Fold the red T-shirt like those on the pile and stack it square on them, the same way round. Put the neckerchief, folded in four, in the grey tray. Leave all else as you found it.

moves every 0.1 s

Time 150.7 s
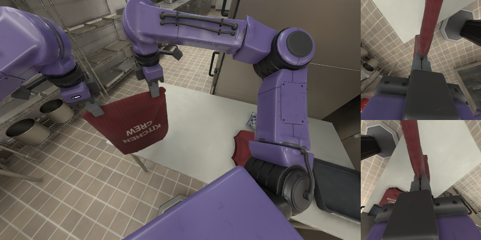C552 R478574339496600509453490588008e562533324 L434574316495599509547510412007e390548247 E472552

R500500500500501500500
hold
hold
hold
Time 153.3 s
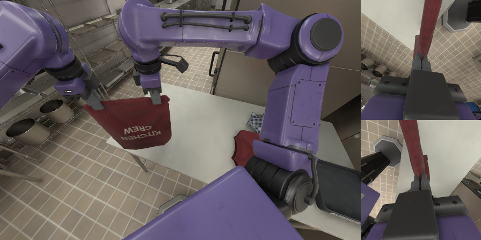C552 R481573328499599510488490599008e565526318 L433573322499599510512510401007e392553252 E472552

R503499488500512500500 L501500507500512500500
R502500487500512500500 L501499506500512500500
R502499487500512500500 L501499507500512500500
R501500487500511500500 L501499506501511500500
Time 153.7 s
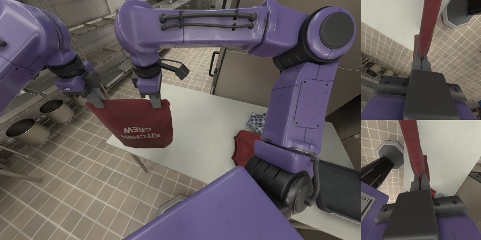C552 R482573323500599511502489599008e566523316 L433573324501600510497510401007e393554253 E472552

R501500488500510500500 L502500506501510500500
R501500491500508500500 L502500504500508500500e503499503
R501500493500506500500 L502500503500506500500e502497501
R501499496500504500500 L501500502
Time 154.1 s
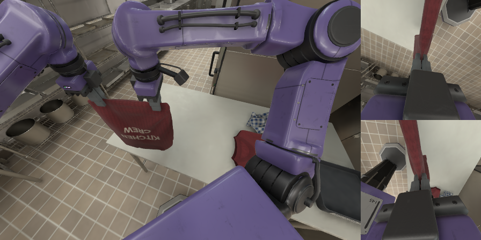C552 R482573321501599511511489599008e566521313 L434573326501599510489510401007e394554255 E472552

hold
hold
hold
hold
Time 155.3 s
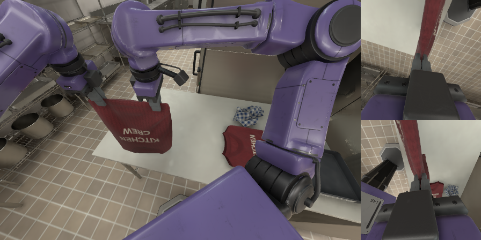C552 R482573320502599511512489599008e565520313 L434573326502599510488511401007e395554255 E472552

L501500501 B508499433
B509499427
B510499422
B510499419
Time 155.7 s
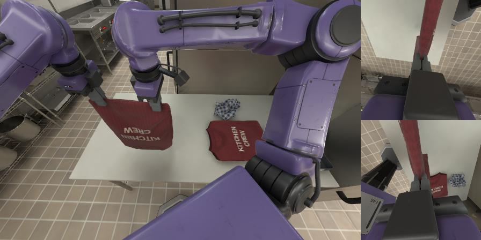C552 R483573320502599511512489599008e566520313 L434573326501599510487510401007e395554255 E472552

R501499501500501500500 B511499416
B511499414
B511499413
B510499413
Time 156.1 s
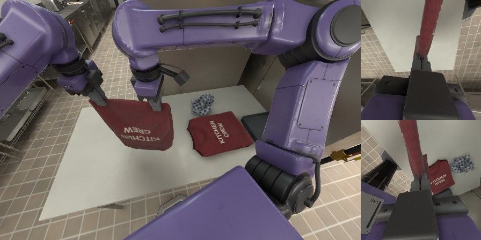C552 R483573320502599510513489599008e563520314 L434573326501599510487510401007e394554251 E472552

R501500499 B510499415
L501499499 B510499418
B510499422
B509499427
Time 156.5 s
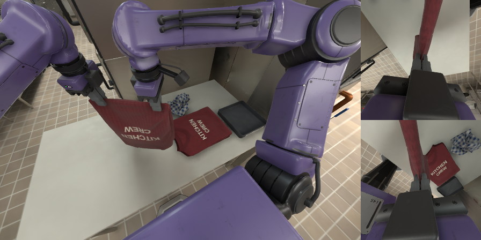C552 R483573320502599511513489599008e563520314 L434573326501599510487510401007e394554251 E472552

B509499433
B508499440
B507499448
R499499499 B505499456
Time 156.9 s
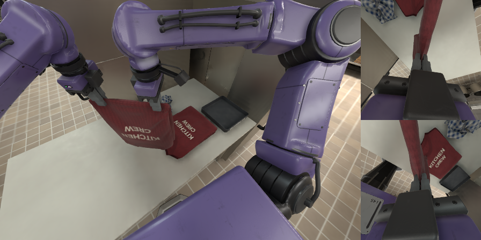C552 R483573320502599510513489599008e564520313 L434573326501599510487510401007e394554253 E472552

L499499498 B504499465
R499499498500500500500 B503499474
B502499484
R498500499 L498500498
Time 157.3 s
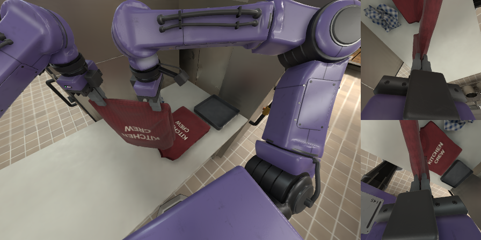C552 R482573320501599510513490599008e565520313 L434573326501599510487510401007e394554254 E472552

hold
hold
hold
hold
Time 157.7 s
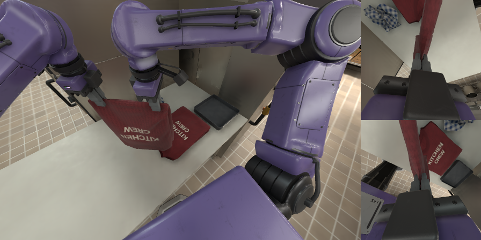C552 R482573320502599510513489599008e565520313 L434573326501599511487511401007e394554255 E472552

hold
B500500500
hold
R499500499 L499500499 B500500499
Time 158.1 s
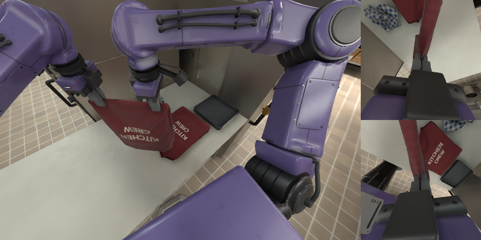C552 R482573320502599510513489599008e565520313 L434573326501599510487510401007e394554254 E472552

R498500499500500500500 L498500498 B500500498
L498500498500500500500 B500500496
R498499499 L498499498 B500500494
R498499499500499500500 L498499498500499500500 B500500492
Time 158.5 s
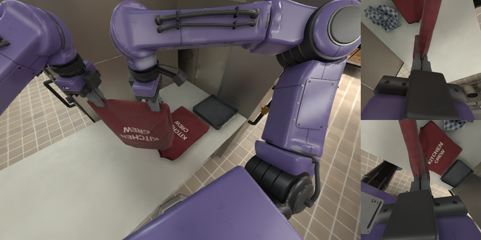C552 R481573320502599510512490599008e565520313 L433573325501599510488510401007e394554254 E472552

R497499499 L497499497 B500500491
R496500499500499500500 L495500496500499500500 B500500490
R494500498500499500500 L493500495500498500500 B500500489
R492500497500498500500 L492499494 B500500488
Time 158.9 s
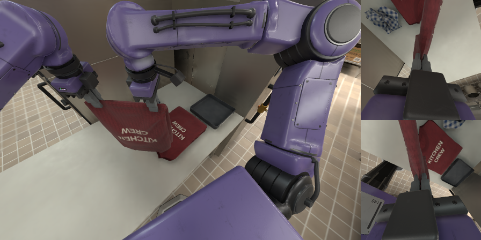C552 R480573319501599510510490599008e563520313 L431573324501599510490511401007e392554252 E472552

R491499497500498500500 L491499493500498500500 B500500486
R491499497500497500500 L491499493500498500500 B500500485
R491499497 L490500492500497500500 B500500483
R489500496500497500500 L489500491500497500500 B500500482
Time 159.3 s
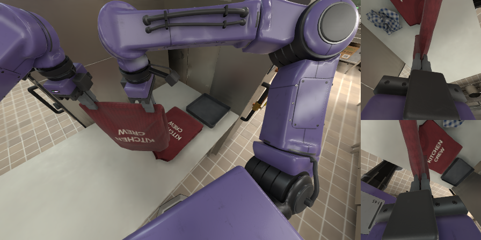C552 R477573319501599510507490599008e560520314 L428573322501599511493511401007e390553249 E472552

R488500496500497500500 L487500490500496500500 B500500481
R486500495500496501500 L486500488500496500500 B500500481
R486500495500496501500 L485499487500496500500e490502487 B500500480
R485500494500496501500 L485499486500496500500e490502486 B500500478
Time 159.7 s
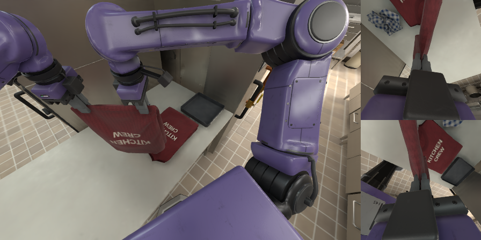C552 R472573317500599510503490599008e556519313 L424573318500599511497511401007e387553245 E472552

R485499494500496500500 L485499486500496500500e490502485 B500500477
R484500493500495500500 L484500486499495500500e490501483 B500500477
R483500493500495500500 L484500485499495500500 B499500477
R482500492500495500500 L483500483499495500500 B499500476
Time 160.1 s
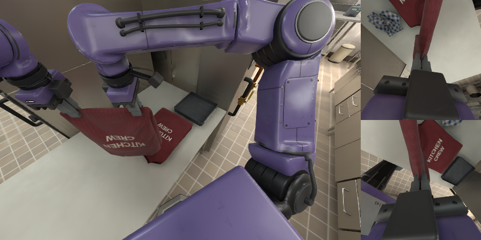C552 R466573315500599510496490599008e550519313 L417573313500599510504510401007e383554239 E472552

R482499491500495500500e483502501 L482499482500495501500 B500500474
R483499490500495500500 L483499481500495501500 B500500474
R482500491500495500500 L483499482500495500500 B500500474
R481500491500495501500 L483500481500494500500 B500500474
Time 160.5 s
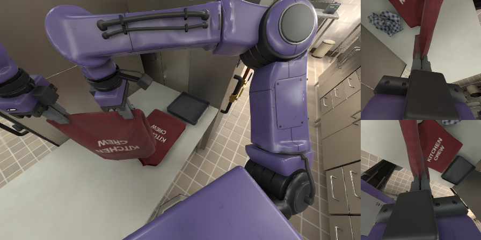C552 R461573312500599510491490599008e545520313 L412573307499599511509511401007e380554232 E472552

R481500489500494501500 L482500479500494500500 B500500473
R481500489500494500500 L482500478500494500500e492503477 B500500474
R482500488500494500500 L483499478500495500500e492505477 B500500474
R481499488500494500500 L483499478500494500500 B500500473
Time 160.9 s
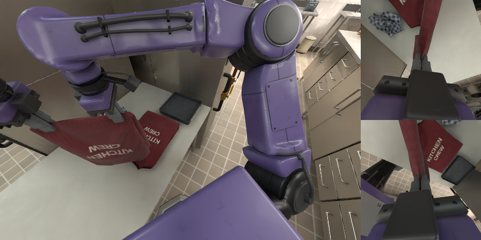C552 R453573308499599510482490598008e537520312 L405573299498599511517511402007e377555223 E472552

R481499488500494501500 L483500478499494500500 B499500473
R482500488500494500500 L484500477499494500500 B500500474
R483500486500494500500e482504496 L485499477499494500500 B500500474
R483500486500495500500 L485499477500494500500 B500500475
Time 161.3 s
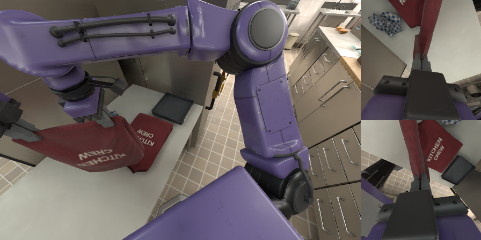C552 R447573304498599510475490596008e531521310 L400573291497599510525511404007e375555215 E472552

R482500487500495501500 L485500477500494500500 B499500475
R483500487500495500500 L486500477500495500500 B500500476
R484499486500494500500 L487499476500495500500 B500500476
R485499486500494500500 L488500477499495500500 B500500477
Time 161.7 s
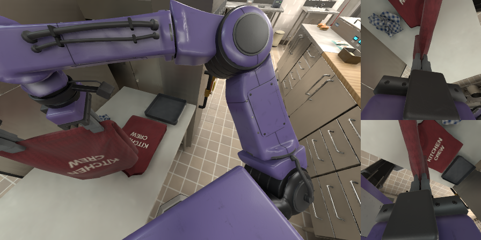C552 R441573299497599510468490594008e525522308 L395573283497599510531511406007e374556206 E472552

R485500487500494501500 L488500478499494500500 B500500477
R486500487500495501500 L489500478499495500500 B500500478
R487500487500495500500e486505495 L490499479500495500500 B500500479
R487500487500496500500 L490499479500495500500 B500500481
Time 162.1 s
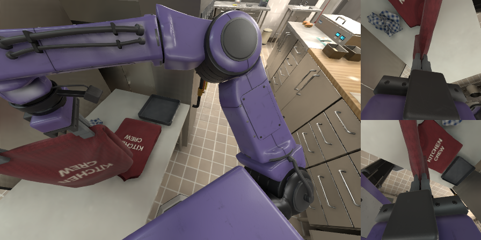C552 R436573294496599510462490592008e520523305 L391573275496599510537510408007e374558198 E472552

R487500487500496500500 L491499479500495500500 B500500482
R488499488500496500500 L491500480500495500500 B500500483
R489500488500496500500 L493500482500496500500 B500500483
R490499489500496501500 L493499483500496500500 B500500484
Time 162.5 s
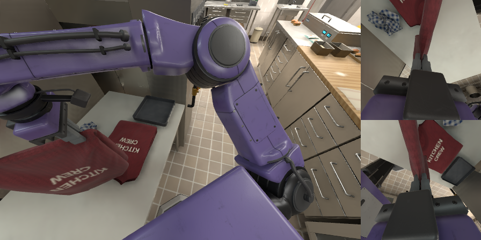C552 R432573291496599510458490590008e516524303 L388573270496599510542511410007e375559193 E472552

R491500490500496501500 L494499484499497500500 B500500486
R492499490500496501500 L494500484499497500500 B500500488
R492500490500497500500 L495500485500497501500 B500500489
R493500491500497500500 L495500486500497500500 B500500490
